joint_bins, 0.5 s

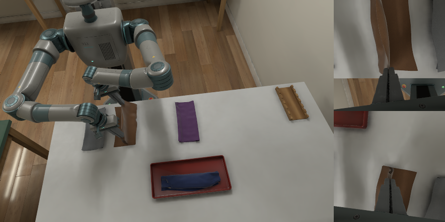R joints 90 15 -86 95 -87 77 -99, 588 83 953, 0 30 -95, -1 -95 -30, 2. L joints 103 16 -98 131 104 -95 112, 385 86 953, 0 30 -95, -2 -95 -30, 2. Torso joints 657. Base. Camera 1062 329 1934, -51 1 -86, 11 99 -6

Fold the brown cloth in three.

105 159 133 147 124 93 111 0 125 89 104 99 135 121 134 0 128 128 128 128
